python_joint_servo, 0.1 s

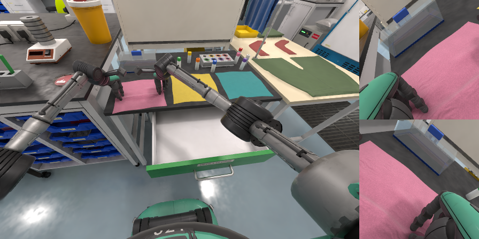R joints 73 4 -56 55 31 -64 36, 692 18 835, 0 5 -100, 99 15 1, 22, tips 15 30 125, 21 47 124, 4 87 125, -13 52 122, -28 52 109. L joints 61 32 -43 76 38 -66 28, 681 214 835, 1 -5 -100, -100 1 -1, 33, tips 15 -15 124, 21 -45 124, 4 -82 125, -13 -60 122, -28 -90 109. Torso joints 208. Base. Head -8 42. Camera 152 -12 1250, 61 -10 -78, -14 -99 2
right.servo_j([1.272, 0.066, -0.982, 0.954, 0.549, -1.123, 0.625])
right.gripper.move(0.022)
right.move_thumb(0.015, 0.030, 0.125)
right.move_index(0.021, 0.047, 0.124)
right.move_middle(0.004, 0.087, 0.125)
right.move_ring(-0.013, 0.052, 0.122)
right.move_little(-0.028, 0.052, 0.109)
left.servo_j([1.063, 0.563, -0.748, 1.318, 0.670, -1.158, 0.484])
left.gripper.move(0.033)
left.move_thumb(0.015, -0.015, 0.124)
left.move_index(0.021, -0.045, 0.124)
left.move_middle(0.004, -0.082, 0.125)
left.move_ring(-0.013, -0.060, 0.122)
left.move_little(-0.028, -0.090, 0.109)
torso.move(0.208)
base.move(0.000, 0.000, 0.000)
head.move(-0.138, 0.733)

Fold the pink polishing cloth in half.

right.servo_j([1.274, 0.057, -0.982, 0.931, 0.553, -1.116, 0.617])
right.gripper.move(0.005)
right.move_thumb(0.015, 0.033, 0.125)
right.move_index(0.021, 0.047, 0.125)
right.move_middle(0.004, 0.082, 0.125)
right.move_ring(-0.013, 0.047, 0.122)
right.move_little(-0.028, 0.049, 0.109)
left.servo_j([1.060, 0.560, -0.750, 1.307, 0.669, -1.149, 0.481])
left.gripper.move(0.020)
left.move_thumb(0.015, -0.025, 0.123)
left.move_index(0.020, -0.041, 0.122)
left.move_middle(0.004, -0.075, 0.125)
left.move_ring(-0.013, -0.056, 0.122)
left.move_little(-0.027, -0.090, 0.109)
